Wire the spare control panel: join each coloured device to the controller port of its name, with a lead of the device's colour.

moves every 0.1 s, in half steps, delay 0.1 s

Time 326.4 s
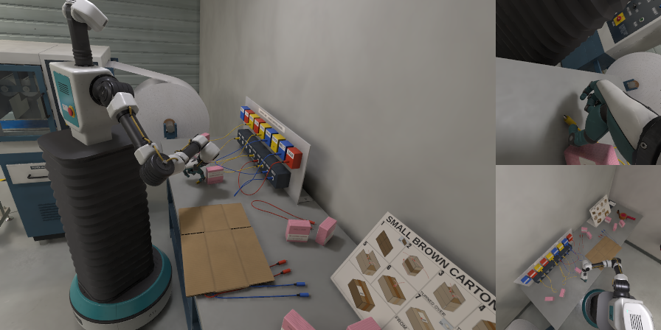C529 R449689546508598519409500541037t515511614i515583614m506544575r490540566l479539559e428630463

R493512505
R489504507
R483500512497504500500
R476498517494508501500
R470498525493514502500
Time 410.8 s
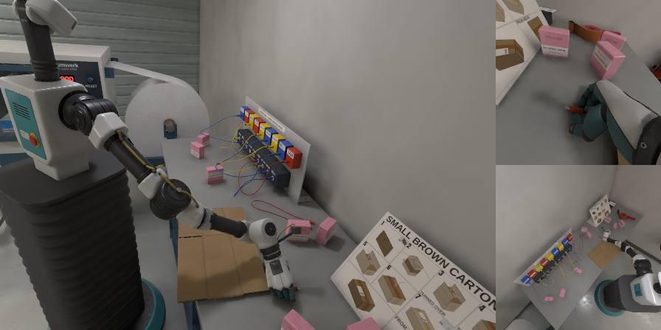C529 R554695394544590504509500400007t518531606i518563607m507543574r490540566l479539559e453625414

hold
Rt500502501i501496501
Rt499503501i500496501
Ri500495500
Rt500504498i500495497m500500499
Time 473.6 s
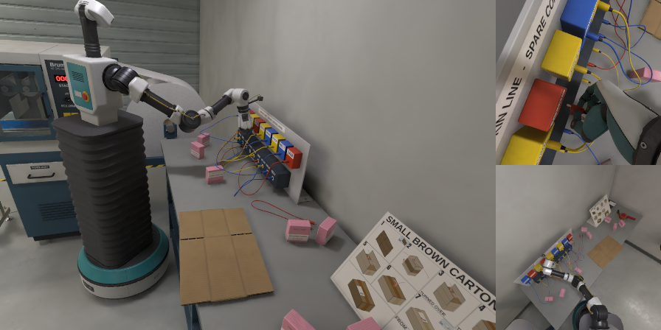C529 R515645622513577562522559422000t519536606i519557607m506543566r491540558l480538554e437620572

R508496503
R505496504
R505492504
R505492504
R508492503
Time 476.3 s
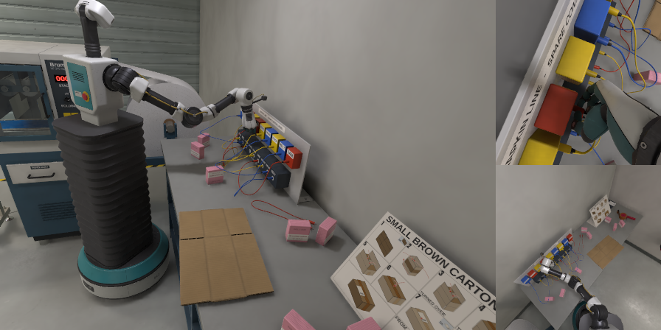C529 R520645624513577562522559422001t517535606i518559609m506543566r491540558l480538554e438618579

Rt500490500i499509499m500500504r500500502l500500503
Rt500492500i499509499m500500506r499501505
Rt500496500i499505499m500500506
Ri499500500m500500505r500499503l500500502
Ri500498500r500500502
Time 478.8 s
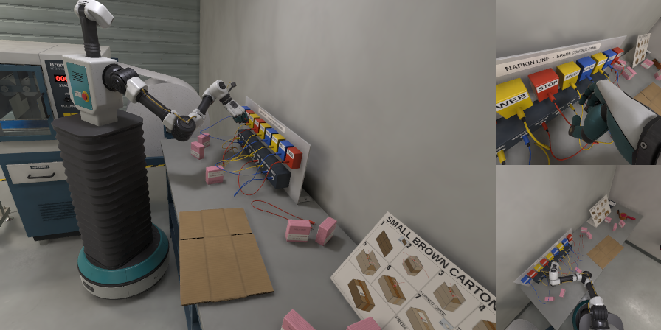C529 R502630611522593530579501439013t517527606i517567607m506543574r490540566l479539559e434622549

B489490503
B487487503
B485485504
B482483505
B480481506
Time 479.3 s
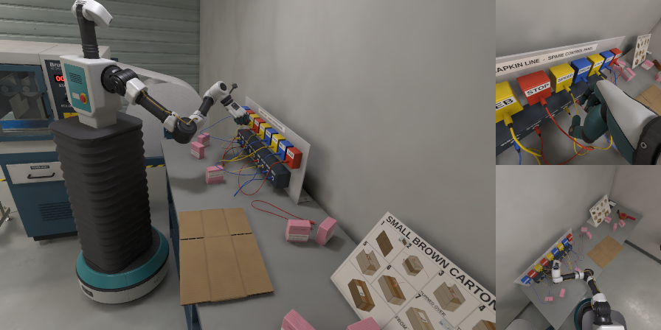C529 R504630604522593530580501440013t517527606i517567607m506543574r490540566l479539559e437622542

B478479506
B476478506
B473476507
B472474508
B471472509
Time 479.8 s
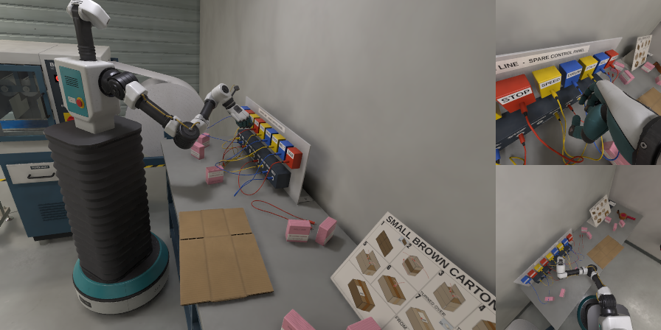C529 R508630592521593531581501442013t517527606i517567607m506543574r490540566l479539559e442622529

B470471509
B468470509
B467469509
B467469509
B467469509
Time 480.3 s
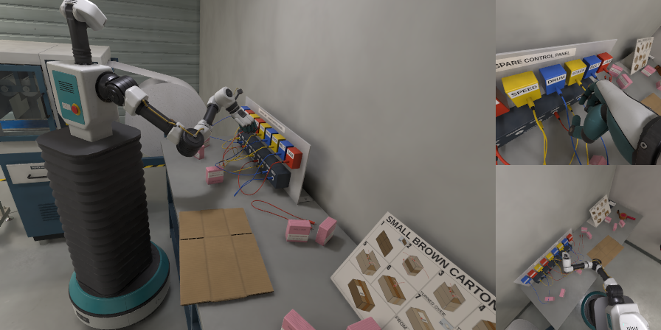C529 R513630576520593531583501445013t517527606i517567607m506543574r490540566l479539559e449622511

B466468509
B466468510
B466468510
B466468509
B466468509
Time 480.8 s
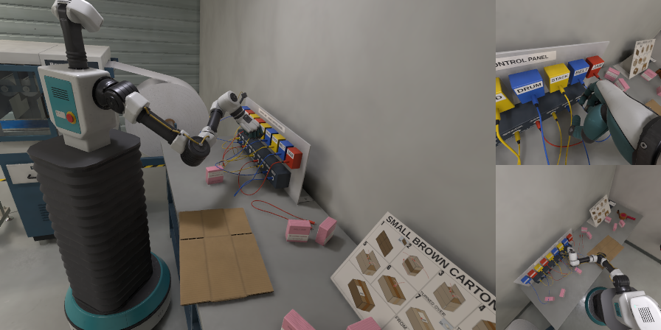C529 R519630558519593532585501448013t517527606i517567607m506543574r490540566l479539559e458622492

B468470509
B469471509
B470472508
B471473508
B473474508
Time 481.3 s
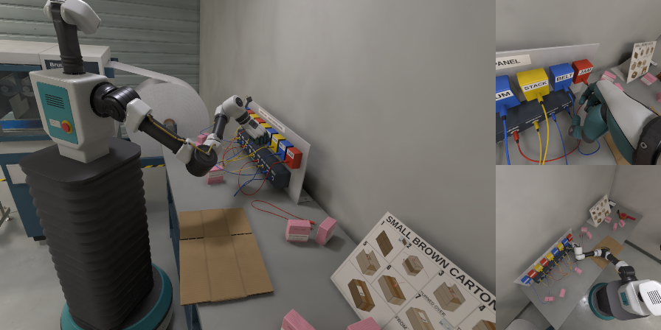C529 R526630542518593533587501450013t517527606i517567607m506543574r490540566l479539559e466622473

B475476507
B476478506
B479480506
B481482506
B483484505
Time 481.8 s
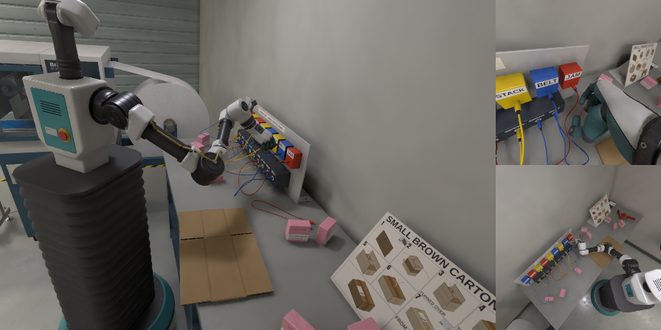C529 R531630530517593533588501453013t517527606i517567607m506543574r490540566l479539559e474622459

B485486504
B488488503
B490491503
B493494502
B495496501
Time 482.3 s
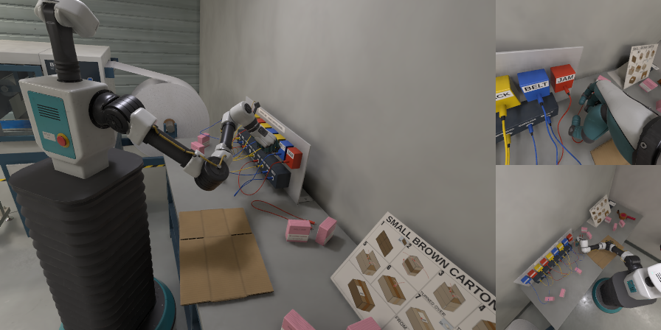C529 R534630523517593534589501454013t517527606i517567607m506543574r490540566l479539559e478622452

hold
hold
hold
R502526494493494499500
R505558481484486500500
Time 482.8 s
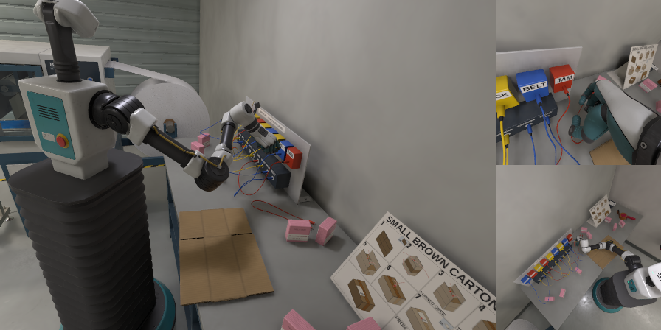C529 R534630523517593533589500454013t517527606i517567607m506543574r490540566l479539559e479622450

R507592468478478503500
R505608461475472503500
R499618453473468502500
R490616451475466503500
R475612455478464503500
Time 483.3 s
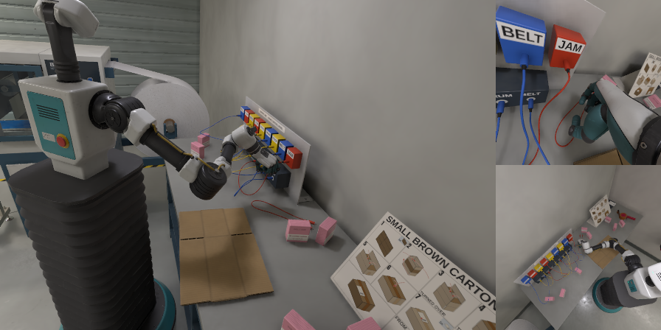C529 R536657513509598516597495476013t517527606i517567607m506543574r490540566l479539559e477621437

R458606462483462505500
R447594476489464507500
R448578492497466508500
R461558508501472506500
R477546513503478505500
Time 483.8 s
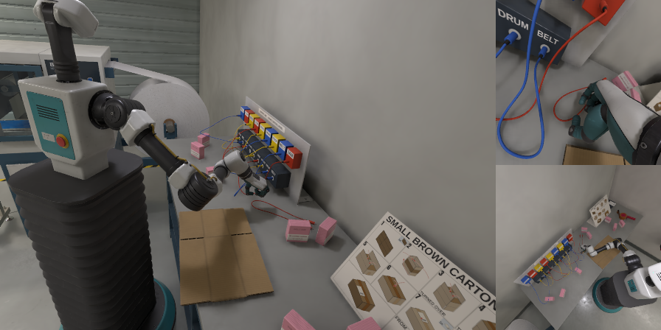C529 R525682506501600507600498507013t517527606i517567607m506543574r490540566l479539559e471623425

R491526511503488502500
hold
hold
hold
hold
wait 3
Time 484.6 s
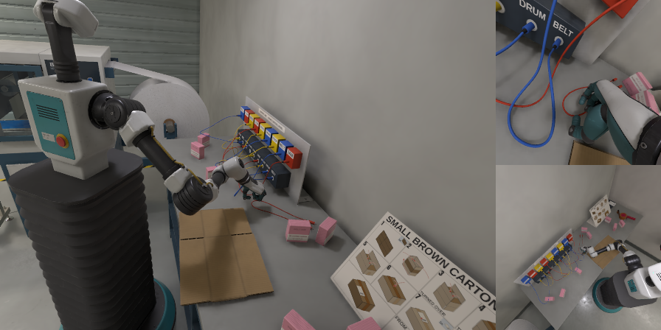C529 R523687507499600509599500515013t517527606i517567607m506543574r490540566l479539559e468627424

hold
R492514501
R484528498
R490534497
R502528501500498500500
R506522502
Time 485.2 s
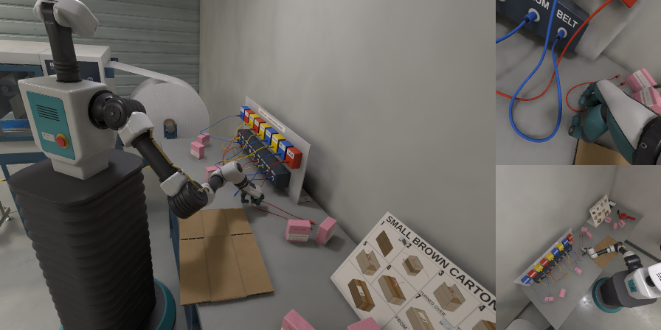C529 R522692507499600509599500515013t517527606i517567607m506543574r490540566l479539559e464632425

R503516502
R497508500
R487500500
R475496496
R464496494
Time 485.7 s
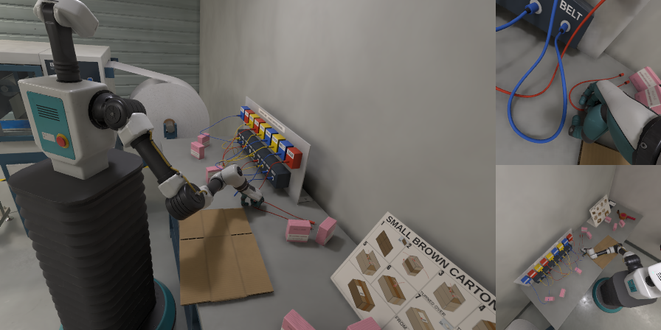C529 R521695507499600509599500516013t517527606i517567607m506543574r490540566l479539559e461635427

R454498494
R447498494
R444498494
R445498492
R447498494
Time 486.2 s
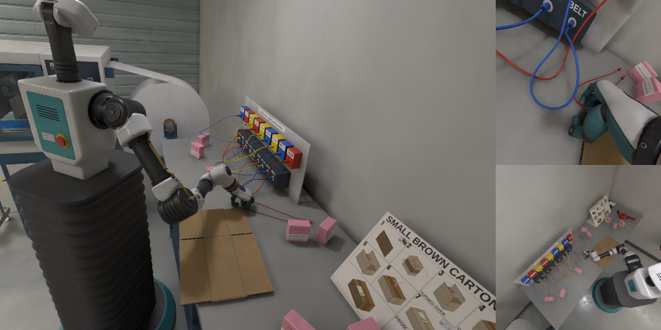C529 R509695505499600509599500516013t517527606i517567607m506543574r490540566l479539559e457636422

R451498495
R458498495
R467496497
R486494499
R503490502
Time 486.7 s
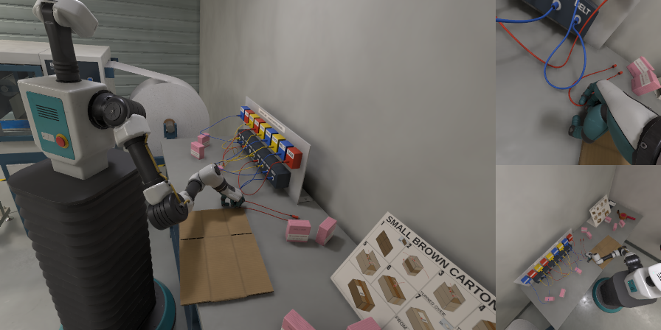C529 R499695503499600509599500516013t517527606i517567607m506543574r490540566l479539559e450639418

R513480500
R514470495
R514460488
R512458484
R509470489
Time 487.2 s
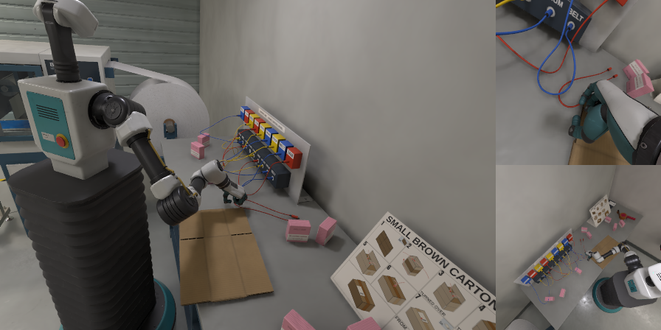C529 R502689501499600509599500516013t517527606i517567607m506543574r490540566l479539559e458631415

hold
R498496503
hold
hold
hold
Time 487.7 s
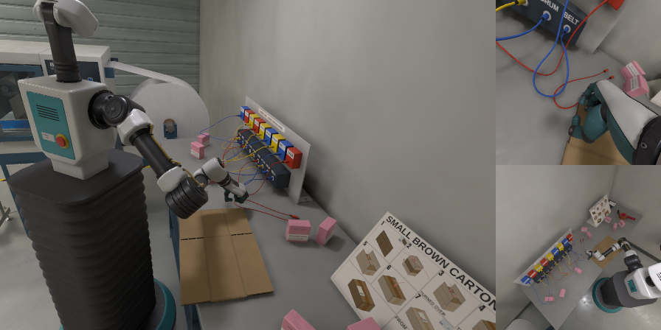C529 R503686500499600509599500516013t517527606i517567607m506543574r490540566l479539559e465622413

hold
R500500503
hold
hold
hold
R499482502499514494500
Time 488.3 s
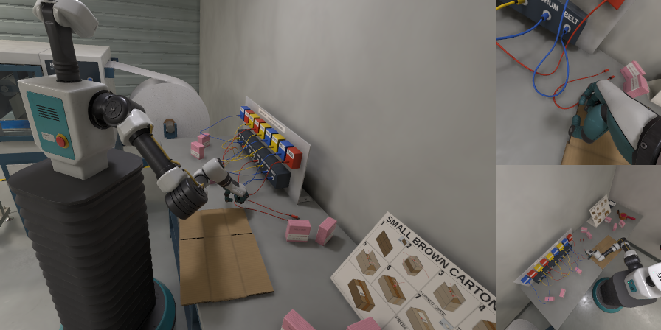C529 R503687500499600509599500516013t517527606i517567607m506543574r490540566l479539559e465622413

R502466497500528487500
R521456483500546480500
R545458469500560477500
R580470463504566478500
R607484464509564482500
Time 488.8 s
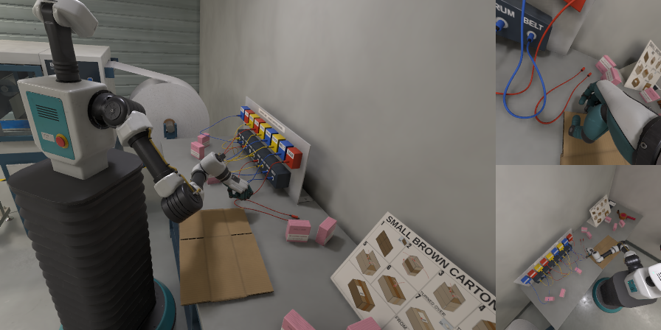C529 R510679495515599507597487480013t517527606i517567607m506543574r490540566l479539559e461629417

R626490472514560485500
R630492480519556489500
R630492487522552492500
R630492487523552490500
R622498484525552491500
